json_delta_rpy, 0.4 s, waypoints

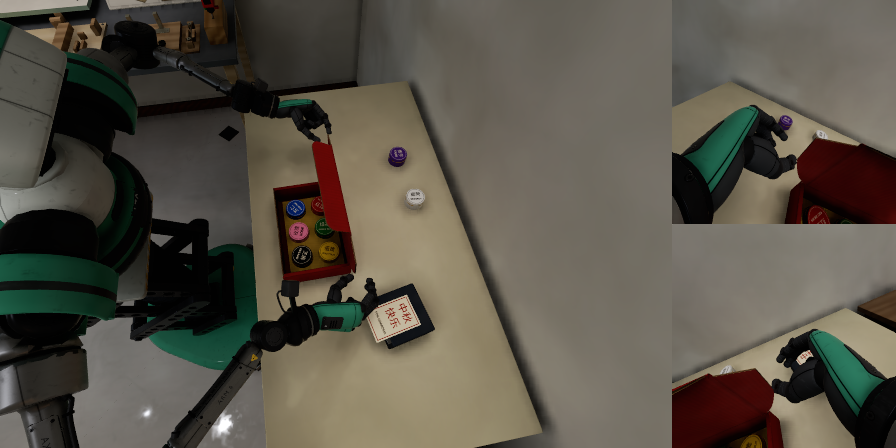R 543 -213 182, 49 69 -53, 83 -55 6, 26, tips 15 26 124, 24 67 126, 6 67 125, -10 40 66, -21 39 59. L 537 211 176, 49 -69 -53, -83 -56 -4, 14, tips 15 -27 124, 15 -68 125, 7 -43 74, -10 -40 66, -21 -39 60. Base. Camera 455 -387 854, 9 43 -90, 98 -19 1

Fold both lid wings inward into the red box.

{"right": {"position": {"x": -0.7, "y": 36.5, "z": -6.5}, "rotation": {"roll": 0.0, "pitch": 0.1, "yaw": 11.6}, "grip": 0.14, "thumb": {"thumb_x": 0.1, "thumb_y": 7.2, "thumb_z": 0.0}, "index": {"index_x": 0.0, "index_y": -7.3, "index_z": 0.1}, "middle": {"middle_x": 0.0, "middle_y": -6.5, "middle_z": 0.1}, "ring": {"ring_x": -0.1, "ring_y": 0.8, "ring_z": -0.5}, "little": {"little_x": 0.2, "little_y": 0.0, "little_z": 0.1}}, "left": {"position": {"x": 2.2, "y": -37.6, "z": -3.6}, "rotation": {"roll": 0.0, "pitch": 0.0, "yaw": -11.6}, "grip": 0.06, "thumb": {"thumb_x": 0.0, "thumb_y": -5.0, "thumb_z": 0.0}, "index": {"index_x": 0.0, "index_y": 5.0, "index_z": 0.0}, "middle": {"middle_x": 0.0, "middle_y": -0.1, "middle_z": 0.2}, "ring": {"ring_x": 0.0, "ring_y": -0.1, "ring_z": 0.1}, "little": {"little_x": 0.2, "little_y": 0.0, "little_z": 0.0}}, "base": {"forward": 0.0, "left": 0.1, "turn_left": 0.0}}
